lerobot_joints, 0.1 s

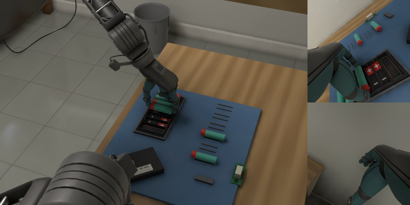R joints 15 38 4 114 36 -89 11, 535 -382 309, 0 0 -100, 100 0 0, 96, tips 15 -12 123, 21 106 124, 4 106 125, -13 107 122. L joints -42 38 -16 129 -11 -48 47, 272 244 41, 0 0 -100, -100 1 0, 41, tips 15 -9 124, 15 -83 125, 6 -45 63, -10 -43 55. Torso joints 505. Camera 578 -591 830, -28 70 -66, 93 36 -1
{"right_j1.pos": 14.8, "right_j2.pos": 37.5, "right_j3.pos": 4.1, "right_j4.pos": 113.8, "right_j5.pos": 36.1, "right_j6.pos": -89.3, "right_j7.pos": 11.2, "right_grip.pos": 100, "right_thumb_x.pos": 14.9, "right_thumb_y.pos": -12.0, "right_thumb_z.pos": 123.1, "right_index_x.pos": 21.1, "right_index_y.pos": 105.6, "right_index_z.pos": 124.2, "right_middle_x.pos": 3.9, "right_middle_y.pos": 106.3, "right_middle_z.pos": 125.3, "right_ring_x.pos": -12.6, "right_ring_y.pos": 106.7, "right_ring_z.pos": 121.6, "left_j1.pos": -42.1, "left_j2.pos": 38.5, "left_j3.pos": -15.5, "left_j4.pos": 129.1, "left_j5.pos": -11.2, "left_j6.pos": -48.3, "left_j7.pos": 47.3, "left_grip.pos": 42, "left_thumb_x.pos": 14.7, "left_thumb_y.pos": -8.7, "left_thumb_z.pos": 124.4, "left_index_x.pos": 14.7, "left_index_y.pos": -83.3, "left_index_z.pos": 125.3, "left_middle_x.pos": 6.1, "left_middle_y.pos": -45.2, "left_middle_z.pos": 62.7, "left_ring_x.pos": -10.1, "left_ring_y.pos": -43.2, "left_ring_z.pos": 55.5, "t1.pos": 504.8}

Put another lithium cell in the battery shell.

{"right_j1.pos": 14.8, "right_j2.pos": 37.5, "right_j3.pos": 4.1, "right_j4.pos": 113.8, "right_j5.pos": 36.1, "right_j6.pos": -89.3, "right_j7.pos": 11.2, "right_grip.pos": 100, "right_thumb_x.pos": 14.9, "right_thumb_y.pos": -12.0, "right_thumb_z.pos": 123.1, "right_index_x.pos": 21.1, "right_index_y.pos": 105.6, "right_index_z.pos": 124.2, "right_middle_x.pos": 3.9, "right_middle_y.pos": 106.3, "right_middle_z.pos": 125.3, "right_ring_x.pos": -12.6, "right_ring_y.pos": 106.7, "right_ring_z.pos": 121.6, "left_j1.pos": -42.0, "left_j2.pos": 38.2, "left_j3.pos": -15.7, "left_j4.pos": 128.5, "left_j5.pos": -11.4, "left_j6.pos": -47.8, "left_j7.pos": 47.3, "left_grip.pos": 28, "left_thumb_x.pos": 14.7, "left_thumb_y.pos": -10.2, "left_thumb_z.pos": 124.4, "left_index_x.pos": 14.7, "left_index_y.pos": -81.8, "left_index_z.pos": 125.3, "left_middle_x.pos": 6.1, "left_middle_y.pos": -44.8, "left_middle_z.pos": 62.6, "left_ring_x.pos": -10.1, "left_ring_y.pos": -43.2, "left_ring_z.pos": 55.4, "t1.pos": 504.8}
